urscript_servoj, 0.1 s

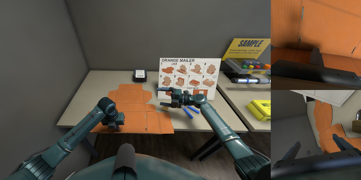R joints 18 30 -13 79 98 -55 14, 557 -192 126, 50 81 -32, -15 -28 -95, 110. L joints 27 16 -44 95 33 -98 41, 420 75 35, 3 -10 -99, -10 -99 10, 0. Torso joints 456. Base. Head -4 43. Camera 112 -6 609, 73 -5 -68, -7 -100 0
servoj([0.3164, 0.5201, -0.2313, 1.3754, 1.7117, -0.9682, 0.2523]) # right
rq_move(0) # right
servoj([0.4725, 0.2806, -0.7753, 1.6651, 0.5832, -1.7090, 0.7115]) # left
rq_move(255) # left
set_torso([0.456])
set_base([0.000, 0.000, 0.0000])
set_head([-0.0701, 0.7501])

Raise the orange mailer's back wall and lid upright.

servoj([0.4500, 0.3979, -0.1817, 1.0318, 1.8070, -1.0096, 0.0225]) # right
servoj([0.4519, 0.2846, -0.8014, 1.6561, 0.5492, -1.6951, 0.7203]) # left
set_base([0.000, 0.000, 0.0001])
